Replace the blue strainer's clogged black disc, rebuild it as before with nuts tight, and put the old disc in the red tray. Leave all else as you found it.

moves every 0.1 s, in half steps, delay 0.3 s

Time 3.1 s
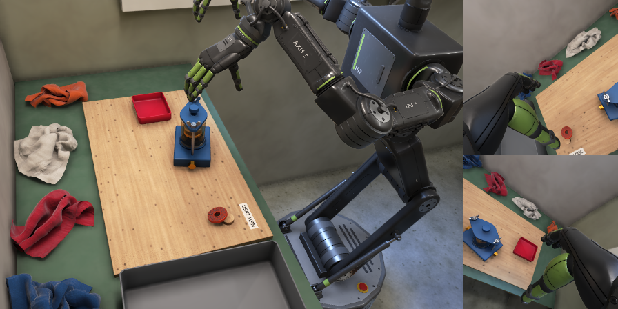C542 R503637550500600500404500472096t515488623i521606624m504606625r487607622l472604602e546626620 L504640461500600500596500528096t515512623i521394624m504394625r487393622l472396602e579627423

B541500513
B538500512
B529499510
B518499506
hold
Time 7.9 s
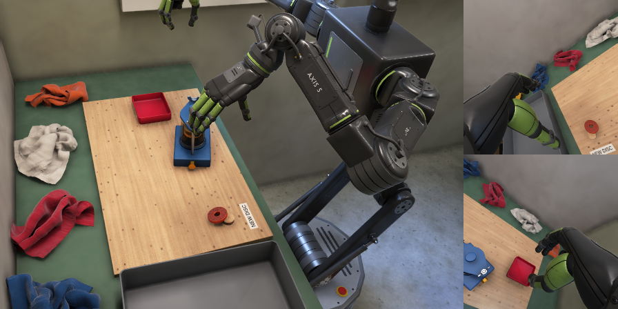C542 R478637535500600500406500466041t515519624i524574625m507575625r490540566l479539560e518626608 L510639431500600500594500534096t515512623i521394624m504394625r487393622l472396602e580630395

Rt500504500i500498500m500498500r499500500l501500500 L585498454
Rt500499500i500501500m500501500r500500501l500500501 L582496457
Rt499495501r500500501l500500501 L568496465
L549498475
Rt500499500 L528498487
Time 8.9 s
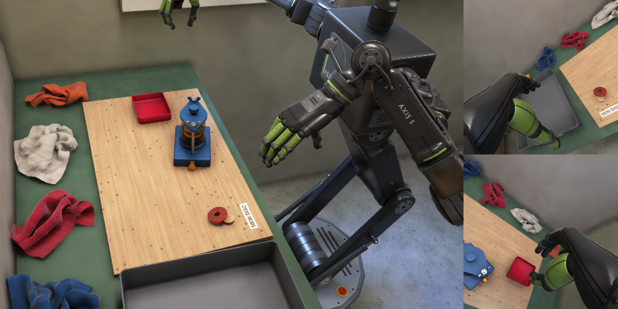C542 R478637535500600500406500466036t515521624i524572625m507572625r490540566l479539560e518626608 L543639413500600500594500533096t515512623i521394624m504394625r487393622l472396602e617634384

hold
R505496504 L506496502
L505494504
R504496501
hold
hold
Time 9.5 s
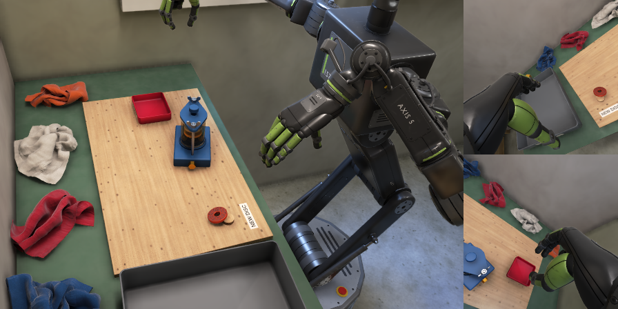C542 R478637535500600500406500466036t515521624i524572625m507572625r490540566l479539560e518626608 L543639413500600500594500534096t515512623i521394624m504394625r487393622l472396602e617634384

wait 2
R506502496496500499500 L502498501
R509506488491500495500
R514510480486498491500e501502503
R518514473483498489500e502504505
R524518464478500485500e501510504
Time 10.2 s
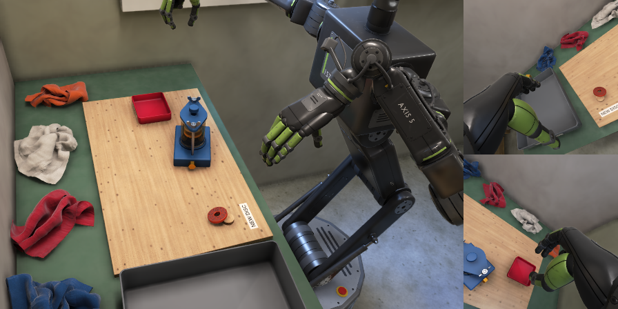C542 R478637535501600499406500466036t515521624i524572625m507572625r490540566l479539560e518626608 L543639413500600500594500534096t515512623i521394624m504394625r487393622l472396602e617634384

R531520456471500479500e501512504
R539520450467500475500e504512508
R547518447462502469500e505514510
R552514445461504462500e504514508
R557508444457508455500e505516510
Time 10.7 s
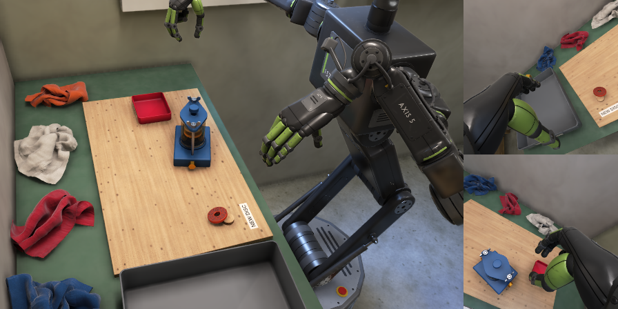C542 R485642523516596477407507465036t515521624i524572625m507572625r490540566l479539560e518629610 L543639413500600500594500534096t515512623i521394624m504394625r487393622l472396602e617634384

R563502444454512445500e506520513
R562494446452514438500e507518511
R561484450451518429500e508522514
R554476456452522421500e510520514
R543466463453524413500e510520514
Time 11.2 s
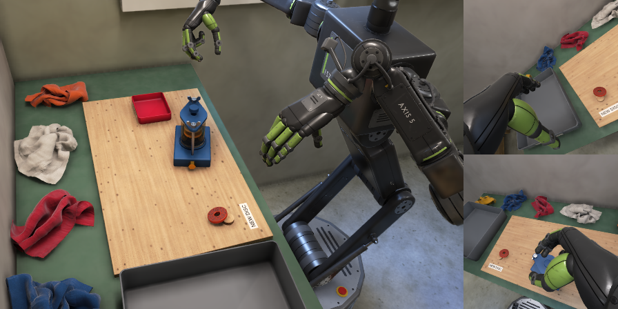C542 R501644506548565441412531464036t515521624i524572625m507572625r490540566l479539560e520633613 L543638413500600500594500534096t515512623i521394624m504394625r487393622l472396602e617634384

R527462472456528405500e512520515
R509460480459532396500e513518517
R489464490459532389500e509520516
R467456497458534387500
R446440502455536384500
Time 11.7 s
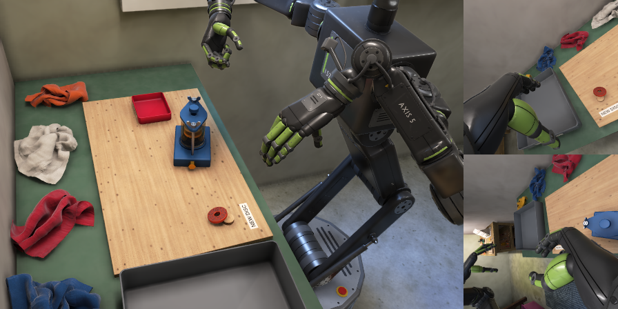C542 R512633494551488415448574458036t515521624i524572625m507572625r490540566l479539560e523638617 L543639413500600500594500534096t515512623i521394624m504394625r487393622l472396602e617634384

R432426505451532382500
R421428512448528381500
R415446518448528379500
R415472524448526379500
R424498528448524381500e485504482
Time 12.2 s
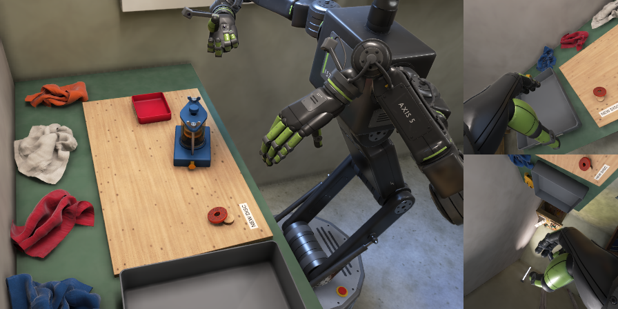C542 R496616494475433430518568429036t515521624i524572625m507572625r490540566l479539560e523641616 L543639413500600500594500534096t515512623i521394624m504394625r487393622l472396602e617634384

R434522529449524383500e487500484
R449540528451526389500e486500480
R464554527454528392500e487502483 Le500500500
R482566525457528397500e489498483
R497570525461530403500
